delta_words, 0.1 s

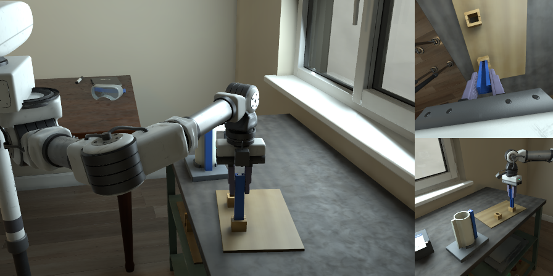R 77 488 944, 1 100 0, 100 -1 5, 25. Base. Camera 609, 0 36 93, 100 0 0

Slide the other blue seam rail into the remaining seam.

R right 0 close 25 B500500500
